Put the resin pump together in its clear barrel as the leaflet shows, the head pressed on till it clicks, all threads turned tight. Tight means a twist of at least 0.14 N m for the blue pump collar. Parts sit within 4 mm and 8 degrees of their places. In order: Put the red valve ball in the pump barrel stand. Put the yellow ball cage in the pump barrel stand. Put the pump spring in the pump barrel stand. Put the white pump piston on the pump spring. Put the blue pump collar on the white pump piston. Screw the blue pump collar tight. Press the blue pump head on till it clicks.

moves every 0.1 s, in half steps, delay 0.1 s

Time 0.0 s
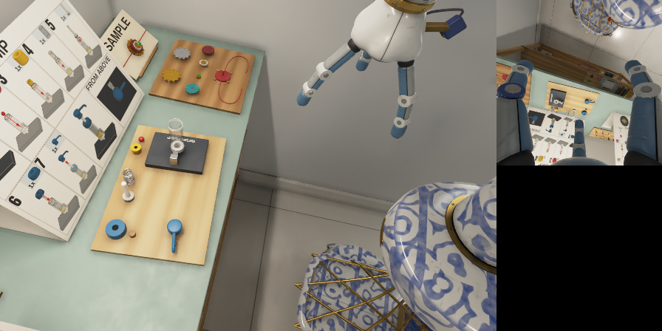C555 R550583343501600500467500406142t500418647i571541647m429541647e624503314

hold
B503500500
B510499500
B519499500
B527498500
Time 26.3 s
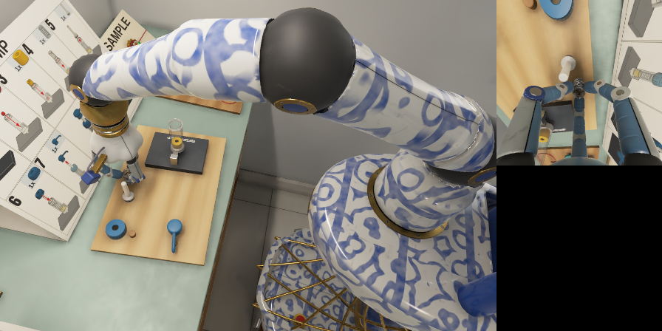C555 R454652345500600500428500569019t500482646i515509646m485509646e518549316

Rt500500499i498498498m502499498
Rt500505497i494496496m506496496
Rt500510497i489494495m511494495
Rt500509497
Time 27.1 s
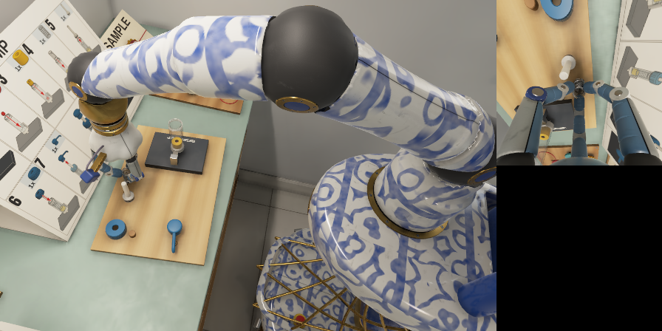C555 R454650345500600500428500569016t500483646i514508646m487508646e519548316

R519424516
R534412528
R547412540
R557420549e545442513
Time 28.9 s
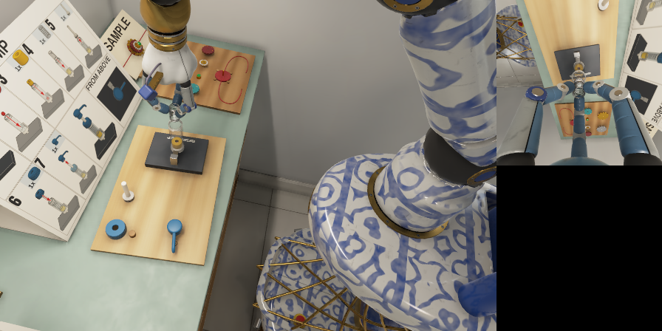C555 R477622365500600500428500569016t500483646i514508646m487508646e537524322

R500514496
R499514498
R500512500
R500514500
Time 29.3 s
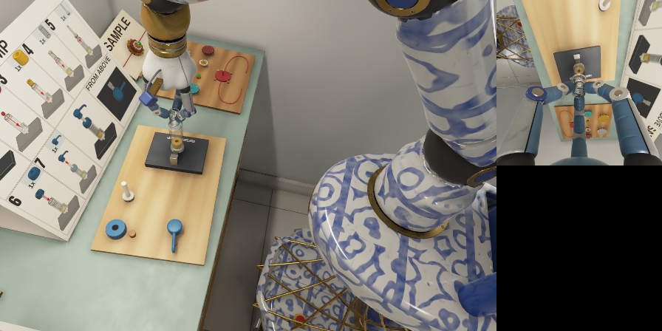C555 R477624365500600500428500569016t500483646i514508646m487508646e536525322

R500518500
R501522502
R501520502
R500514500
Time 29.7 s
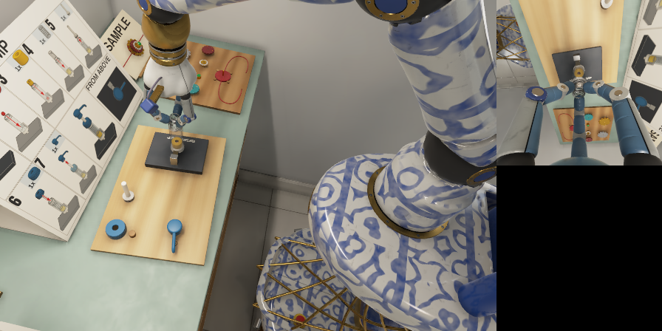C555 R477629365500600500428500569016t500483646i514508646m487508646e535526322

hold
hold
hold
R500500500t500504499i495497498m505498498
Rt500501500i499500500m501500500
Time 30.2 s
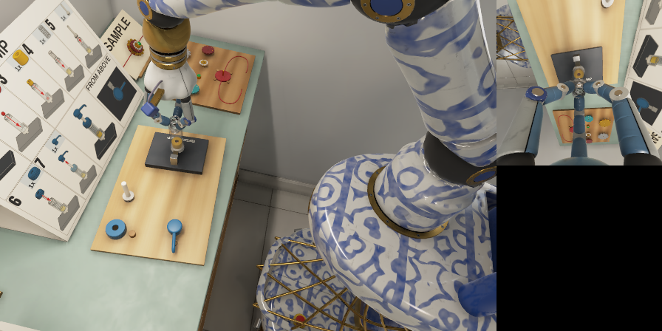C555 R477630365500600500428500569016t500483646i514508646m487508646e534527322

Rt500499500i501500500m499500500
Rt500498500i501501500m498501500
Rt500498499i502501499m498501500
Rt500497499i502502499m497502500
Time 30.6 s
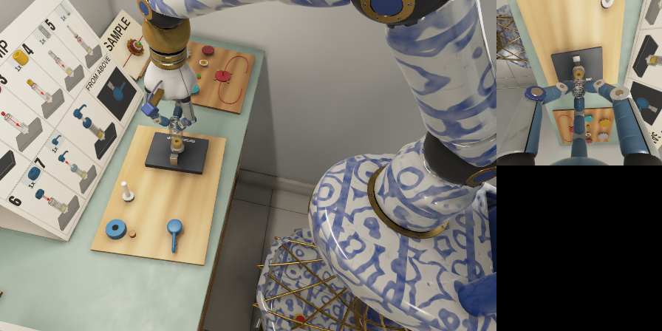C555 R477630365500600500428500569020t500481647i515509646m485508646e534527322

Rt500496500i504503500m494503501
Ri504502501m494503501
Rm496502501
Rt500499500
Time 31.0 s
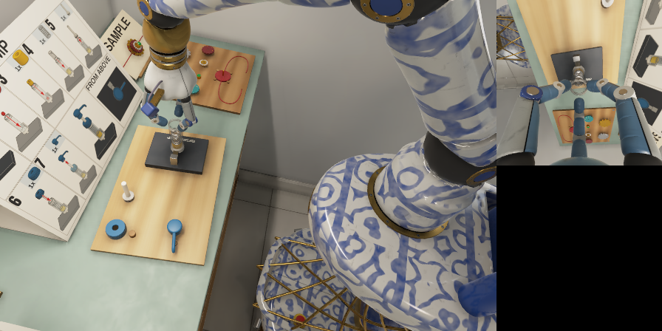C555 R477630365500600500428500569029t500477646i519511646m480511646e534527322

Ri501501500
Rt500499500
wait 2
R499490498t500502500i499499500m501499500
R495480493t500503499i496497499m505497498
R485476476t500501500i499499500m502499500
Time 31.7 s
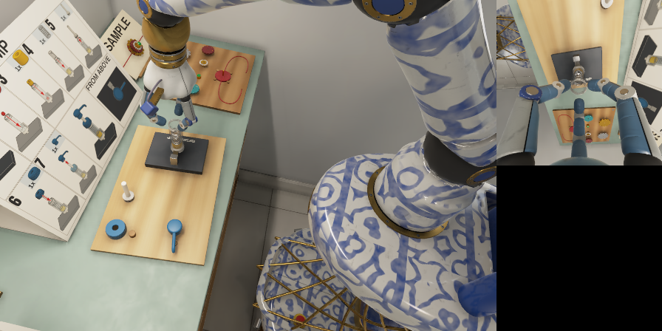C555 R477629364500600500428500569030t500477646i520512646m480511647e534527322

R471482457t500501500i499499500m502499500
R457496437t500504499i496498498m505498498
R449512425t500500501i501501500m500501500
R445526422t500502499i497498499m503498499
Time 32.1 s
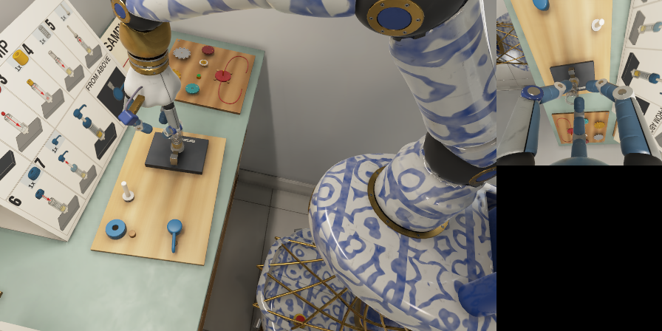C555 R470626354500600500428500569023t500480646i517510645m484509645e534527318

R448532423t500500501i501501502m498501502e472538464
R453534432t500502500i499499500m501499500e473540467
R459536443t500505499i495497498m505497498e476538475
R473532461t500499500i500500501m499500500
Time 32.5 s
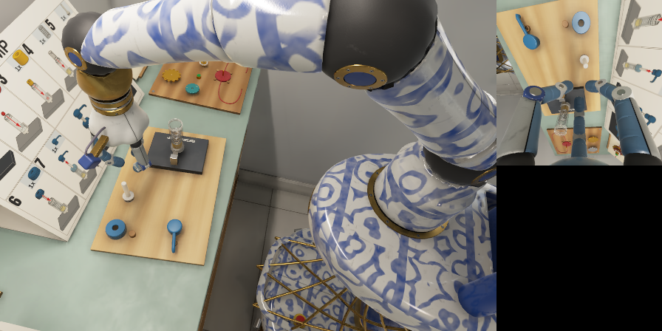C555 R459633339501600500428500569022t500481646i517510646m484509646e528535311

R485526476t500498501m498501501
R492518490t500497501i503502502
R497510497
R500504500
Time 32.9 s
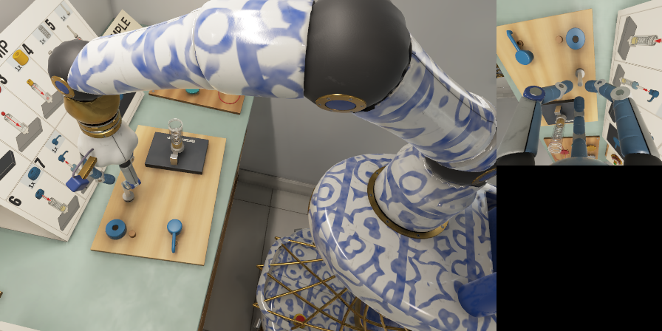C555 R456638334501600500428500569023t500480647i517510647m483509646e525540309

hold
R501500502
hold
hold
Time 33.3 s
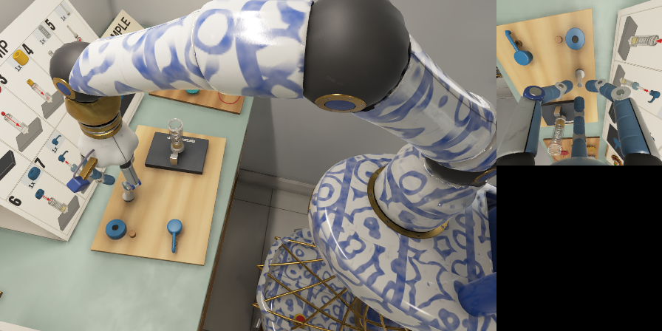C555 R456639334500600500428500569024t500480647i517510647m483510646e525540309

hold
R501508502
R499516503
R499530503
R499540503
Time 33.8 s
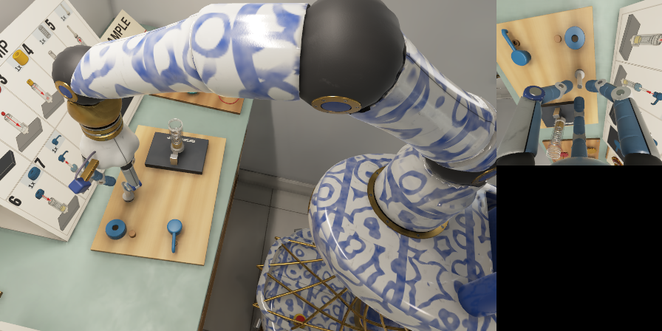C555 R456641335500600500428500569024t500480647i517510647m483510646e524541309

R499542503
R500536500t500503500i497498500m502499500
R500526500t500505500i495497500m504498500
R500516500t500505500
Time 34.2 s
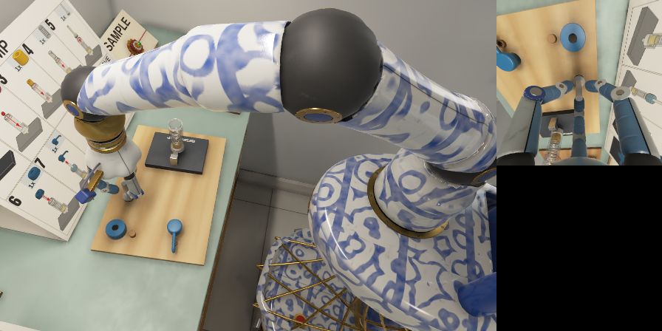C555 R456650335500600500428500569021t500481647i516509647m484509647e521545310

R500508500t500505500i495497499m504498500
Rt500505500i495497499m504497500
Rt500505500i495497500m504497500
Rt500505500i496498500m504497500
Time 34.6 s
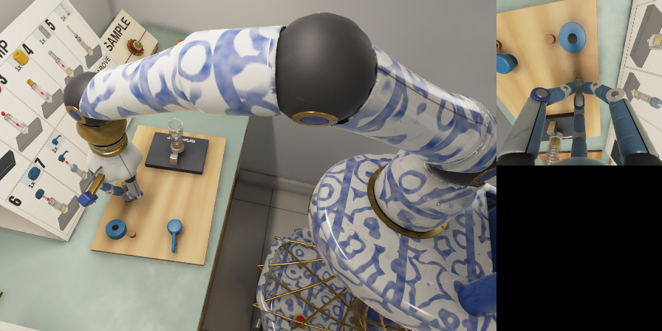C555 R456651335500600500428500569009t500488647i510506647m488507647e521546310

Rt500500499i500500499m505497500
Rt500504498i495497497m505497497
Rt500508495i489494493m510495493
hold
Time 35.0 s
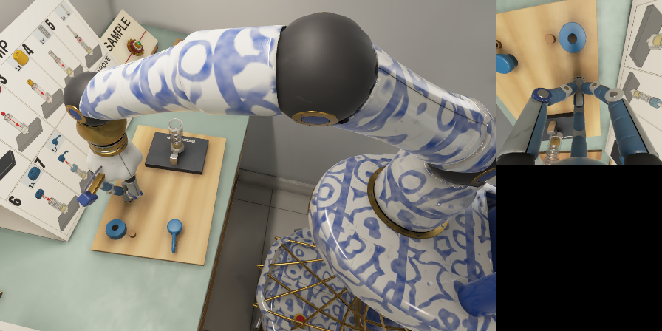C555 R456651335500600500428500569006t500489647i510505647m491505647e521546310

R500498500
R500488500t500507497i491494495
R501476504
R509462512
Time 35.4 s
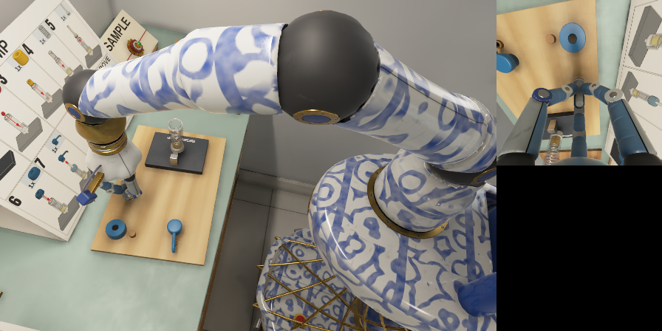C555 R456650335500600500428500569005t500489646i509505646m491505646e521546310

R517450523
R530438540
R537430554t500508496i490494494m509495495
R542430561e535452519
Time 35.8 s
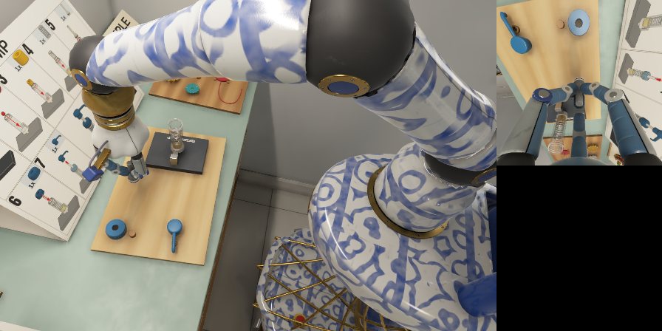C555 R460638341500600500428500569005t500489646i509505646m491505646e525538312

R545434562t500509495i488493493m510494494e535456519
R545438564t500510495i487492492m511493493e534460523
R547442568m512492493
R545454562
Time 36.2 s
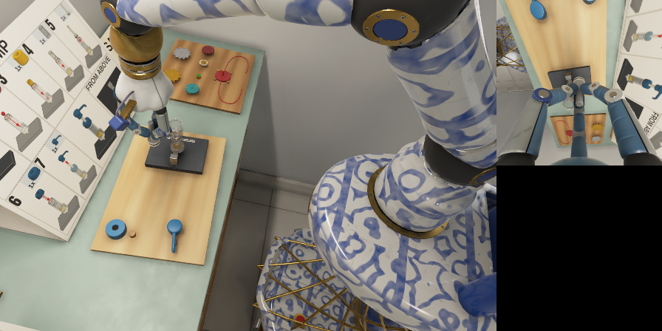C555 R470624355499600500427500569005t500490646i509505646m491505646e533528317

R537468553m512493493
R527488539t500509496i489493494m510494494
R518504525t500507497i491494495m508495496
R509510512
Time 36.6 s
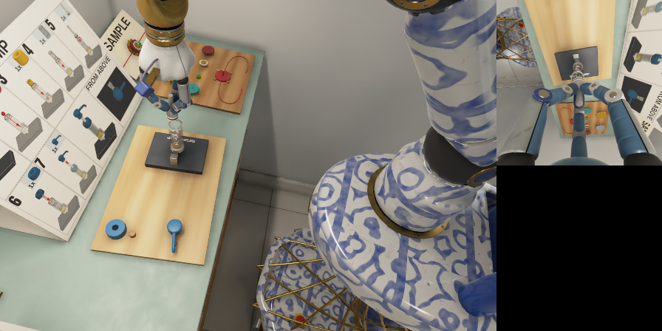C555 R477619365500600500428500569005t500490646i509505646m491505646e538523322

R503508503m508495495
R500504500
hold
hold
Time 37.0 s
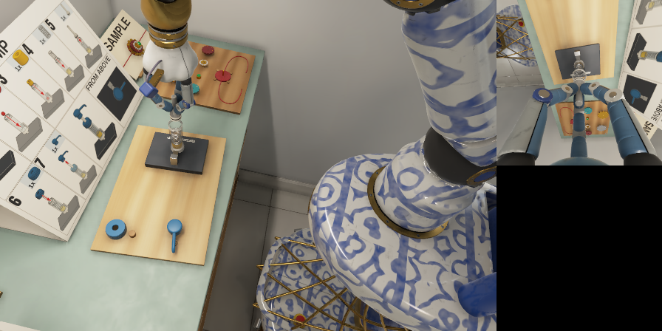C555 R478620366500600500428500569005t500489647i509505646m491505646e538524323

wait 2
R499506496
R498512494
R499514496
R499512498
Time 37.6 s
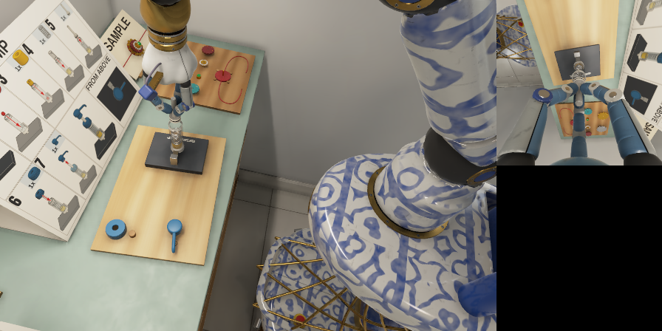C555 R477622365500600500428500569005t500489647i509505646m491505646e537524322

R500512500
R500514500
R500520500
R500524500
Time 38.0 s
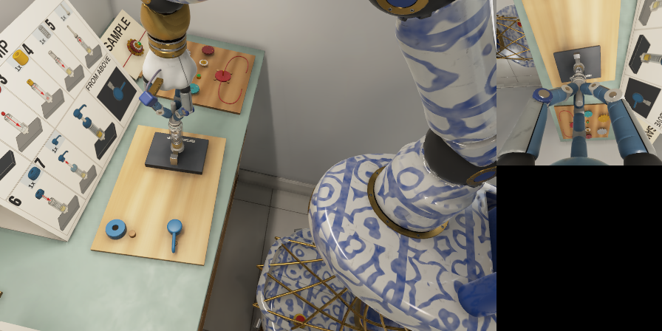C555 R477625365500600500428500569005t500489647i509505646m491505646e536525322

R500520500
R500514500
R500508500
hold
